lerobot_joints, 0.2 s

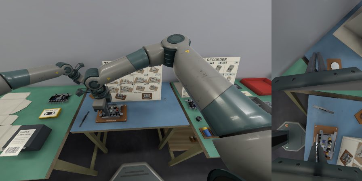R joints 101 -3 -102 104 -82 75 17, 443 143 74, 0 0 -100, 100 -4 0, 6. L joints 91 51 -104 85 -86 49 -5, 755 327 33, 37 -29 -88, -61 -79 0, 8. Torso joints 629. Base. Camera 138 -3 557, 71 -5 -70, -7 -100 0
{"right_j1.pos": 101.0, "right_j2.pos": -3.2, "right_j3.pos": -102.4, "right_j4.pos": 103.6, "right_j5.pos": -82.2, "right_j6.pos": 74.9, "right_j7.pos": 17.1, "right_grip.pos": 4, "left_j1.pos": 91.0, "left_j2.pos": 51.1, "left_j3.pos": -104.1, "left_j4.pos": 85.1, "left_j5.pos": -86.1, "left_j6.pos": 48.8, "left_j7.pos": -4.8, "left_grip.pos": 7, "t1.pos": 628.6, "forward.pos": 0.0, "left.pos": 0.0, "turn_left.pos": 0.0}

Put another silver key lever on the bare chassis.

{"right_j1.pos": 103.6, "right_j2.pos": 2.8, "right_j3.pos": -102.3, "right_j4.pos": 109.0, "right_j5.pos": -80.6, "right_j6.pos": 74.8, "right_j7.pos": 32.8, "right_grip.pos": 7, "left_j1.pos": 90.3, "left_j2.pos": 50.8, "left_j3.pos": -104.1, "left_j4.pos": 84.6, "left_j5.pos": -86.3, "left_j6.pos": 48.2, "left_j7.pos": -5.0, "left_grip.pos": 7, "t1.pos": 628.6, "forward.pos": 0.0, "left.pos": 0.0, "turn_left.pos": 0.0}
